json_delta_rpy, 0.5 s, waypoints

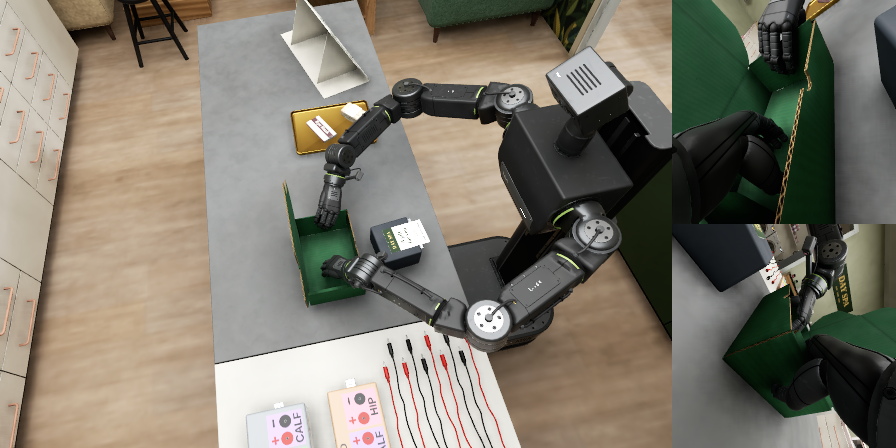R 624 -112 37, 43 20 -88, 12 95 27, 12, tips 12 29 103, 17 53 104, 3 55 104, -10 57 102, -23 58 92. L 614 52 15, 0 -1 -100, -63 78 -1, 46, tips 12 -11 104, 17 -71 105, 3 -69 105, -11 -70 102, -23 -72 92. Base. Camera 679 547 1156, -6 -50 -86, -98 20 -4

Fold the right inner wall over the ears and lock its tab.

{"right": {"position": {"x": 2.6, "y": -2.6, "z": -26.3}, "rotation": {"roll": -2.3, "pitch": 0.2, "yaw": -1.1}, "grip": 0.02, "thumb": {"thumb_x": 1.3, "thumb_y": 7.8, "thumb_z": -2.5}, "index": {"index_x": 0.2, "index_y": -3.1, "index_z": -1.0}, "middle": {"middle_x": -0.1, "middle_y": -1.5, "middle_z": -0.5}, "ring": {"ring_x": -1.0, "ring_y": -1.4, "ring_z": 0.0}, "little": {"little_x": 0.2, "little_y": -3.2, "little_z": -0.2}}, "left": {"position": {"x": -0.2, "y": 1.2, "z": -11.5}, "rotation": {"roll": 0.5, "pitch": 0.5, "yaw": -0.1}, "grip": 0.56, "thumb": {"thumb_x": 0.9, "thumb_y": 0.2, "thumb_z": 0.7}, "index": {"index_x": 0.1, "index_y": 2.3, "index_z": 0.3}, "middle": {"middle_x": 0.0, "middle_y": 0.4, "middle_z": 0.1}, "ring": {"ring_x": 0.0, "ring_y": -0.2, "ring_z": 0.0}, "little": {"little_x": 0.0, "little_y": 0.7, "little_z": -0.1}}, "base": {"forward": 0.7, "left": 0.7, "turn_left": 0.0}}
